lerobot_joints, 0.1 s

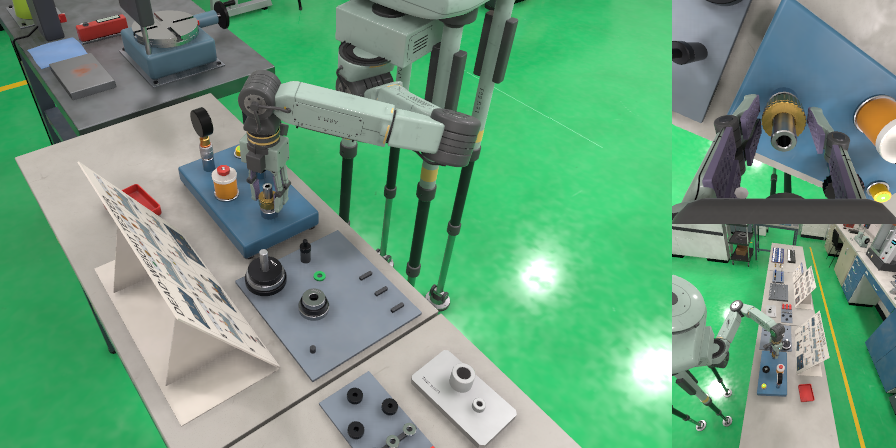R joints -71 103 69 125 67 99 104, 584 35 95, 0 0 -100, 31 -95 0, 48. Torso joints 616. Base. Camera 1191 740 908, -55 -46 -70, -66 75 2
{"j1.pos": -71.3, "j2.pos": 103.4, "j3.pos": 69.1, "j4.pos": 125.0, "j5.pos": 66.8, "j6.pos": 98.6, "j7.pos": 103.9, "grip.pos": 40, "t1.pos": 616.4, "forward.pos": 0.0, "left.pos": 0.0, "turn_left.pos": 0.0}

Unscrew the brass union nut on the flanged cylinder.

{"j1.pos": -71.1, "j2.pos": 103.2, "j3.pos": 69.1, "j4.pos": 124.9, "j5.pos": 66.9, "j6.pos": 98.9, "j7.pos": 132.3, "grip.pos": 40, "t1.pos": 616.4, "forward.pos": -0.2, "left.pos": -0.1, "turn_left.pos": 0.0}
